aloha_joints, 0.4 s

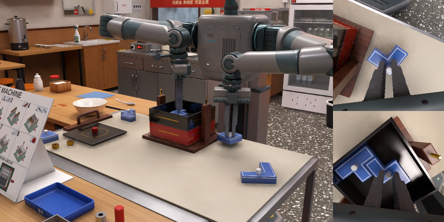R joints 98 14 -95 114 -84 84 -36, 474 24 141, -1 0 -100, -71 -71 0, 19. L joints 87 52 -97 136 -98 85 -64, 427 226 62, 0 0 -100, -51 86 -1, 13. Torso joints 679. Base. Camera 1533 827 517, -74 -61 -29, -63 78 -1
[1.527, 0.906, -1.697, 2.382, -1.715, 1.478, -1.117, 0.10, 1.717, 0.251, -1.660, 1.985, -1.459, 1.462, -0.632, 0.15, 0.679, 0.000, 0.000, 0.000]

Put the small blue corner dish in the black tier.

[1.588, 0.902, -1.662, 2.398, -1.627, 1.510, -1.060, 0.00, 1.751, 0.251, -1.628, 1.974, -1.412, 1.488, -0.643, 0.15, 0.683, 0.000, 0.000, 0.000]
